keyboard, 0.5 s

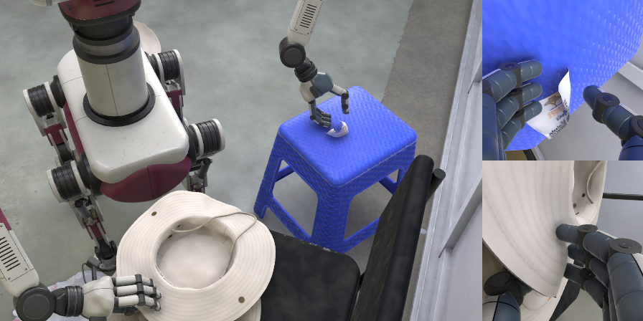R -175 1093 533, 89 39 23, 38 -92 10, 0, tips 0 -6 143, 23 3 143, 0 12 147, -23 5 144. L 286 1161 1146, 59 77 -26, 80 -60 6, 40, tips 0 29 144, 23 -28 146, 0 -28 146, -23 -28 146. Camera 1651, 1 77 64, 100 -1 0

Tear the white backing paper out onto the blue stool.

L> a2 r2
